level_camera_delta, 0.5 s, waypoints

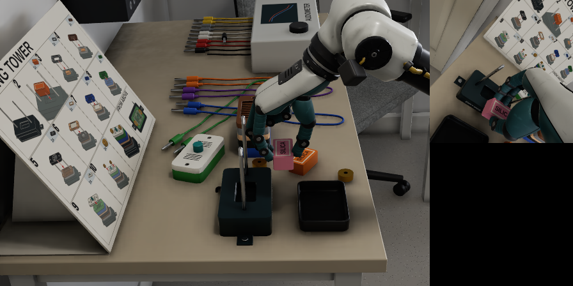R 63 475 800, 0 100 7, -100 0 8, 25, tips 15 27 124, 24 67 126, 6 67 125, -10 42 56, -22 42 51. Base. Camera 1441, -4 50 87, 100 8 0

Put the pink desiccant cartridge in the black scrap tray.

R556545487500502500485t501516496i499491498m500493498r500499501l500500500 B500500500
